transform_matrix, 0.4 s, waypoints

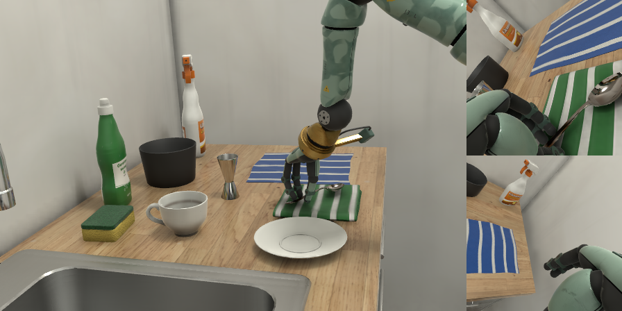R 347 42 1243, 0 0 -100, 100 0 0, 81, tips 13 -10 103, 18 89 104, 3 90 105. L 394 307 940, 2 0 -100, -99 -11 -2, 14, tips 13 -26 105, 18 -53 105, 3 -53 106. Camera -356 827 1297, 86 -43 -29, -47 -88 -7
right matrix: 0.001 1.000 -0.003 0.347 1.000 -0.001 -0.002 0.042 -0.002 -0.003 -1.000 1.243; gripper: 0.081; thumb: 0.013 -0.010 0.103; index: 0.018 0.089 0.104; middle: 0.003 0.090 0.105
left matrix: 0.109 -0.994 0.017 0.394 -0.994 -0.109 0.004 0.307 -0.002 -0.018 -1.000 0.940; gripper: 0.014; thumb: 0.013 -0.026 0.105; index: 0.018 -0.053 0.105; middle: 0.003 -0.053 0.106

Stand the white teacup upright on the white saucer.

right matrix: 0.000 1.000 -0.003 0.347 1.000 -0.001 -0.003 0.042 -0.003 -0.003 -1.000 1.243
left matrix: 0.110 -0.993 -0.038 0.384 -0.994 -0.110 -0.001 0.318 -0.003 0.038 -0.999 0.953; gripper: 0.015; thumb: 0.013 -0.025 0.104
